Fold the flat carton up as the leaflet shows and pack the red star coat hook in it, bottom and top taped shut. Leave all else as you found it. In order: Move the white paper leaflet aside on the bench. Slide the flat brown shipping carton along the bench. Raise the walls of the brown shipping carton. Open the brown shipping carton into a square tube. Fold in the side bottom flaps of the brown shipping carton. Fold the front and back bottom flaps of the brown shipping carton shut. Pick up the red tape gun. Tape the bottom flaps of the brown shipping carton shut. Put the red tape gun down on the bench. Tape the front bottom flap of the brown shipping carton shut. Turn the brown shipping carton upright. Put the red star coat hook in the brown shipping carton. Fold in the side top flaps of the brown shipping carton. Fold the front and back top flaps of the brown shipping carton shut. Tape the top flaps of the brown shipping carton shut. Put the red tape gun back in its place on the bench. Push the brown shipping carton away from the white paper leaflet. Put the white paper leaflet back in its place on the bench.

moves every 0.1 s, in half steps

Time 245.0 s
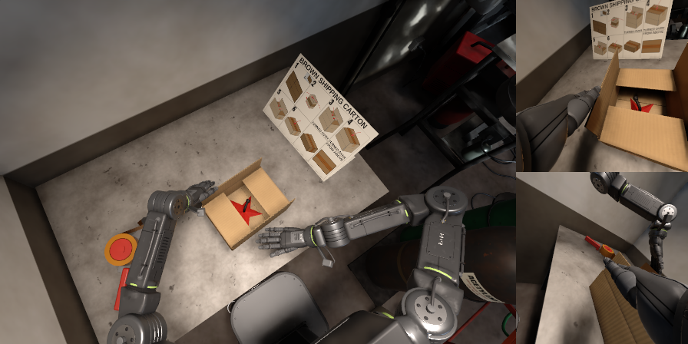C569 R543728266485598486401486506025t547587562i522621582m503629586r485621582l466604571e643669288 L480719297530590469483473405025t547413563i522379581m503372586r485378582l466397572e453675214

hold
hold
R500522496516496500500 L498506499497508512500
R501538494528494503500 L498512499495516520500e510480522
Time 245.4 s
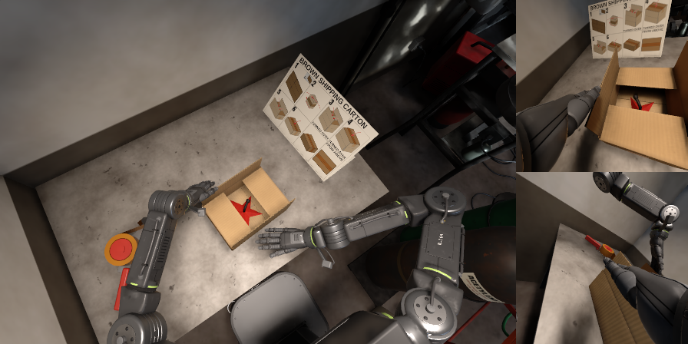C569 R543728266485598489401486506025t547587562i522621582m503629586r485621582l466604571e643669288 L480719297528591469482473405025t547413563i522379581m503372586r485378582l466397572e453674214

R501538494528494503500 L498512499495516520500e510480522
R500520496 Le505486515
hold
hold
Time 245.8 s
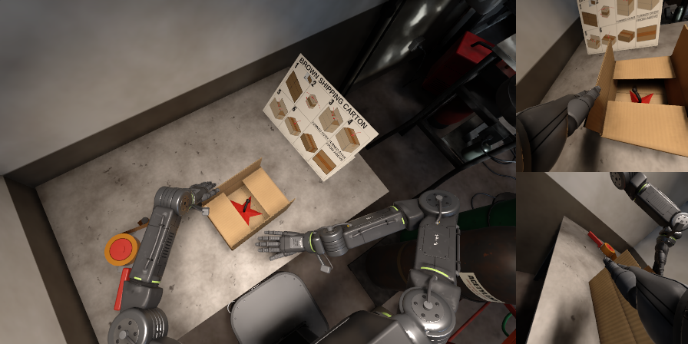C569 R543733266484599500401484501025t547587562i522621582m503629586r485621582l466604571e642674287 L479721297518592465478469407025t547413563i522379581m503372586r485378582l466397572e454672217

hold
hold
R487490518 L513494482e488488488
R472482535 L526490464e477482477
